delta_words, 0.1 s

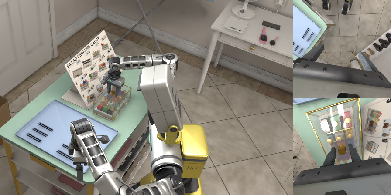R -33 1337 1425, 0 100 0, -90 0 44, 40. L -116 1100 761, 0 100 0, 4 0 -100, 110. Base. Camera 2207, 8 69 72, 99 -12 0

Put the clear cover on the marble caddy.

R up 26 tipaway 0 L right 0 B500500500
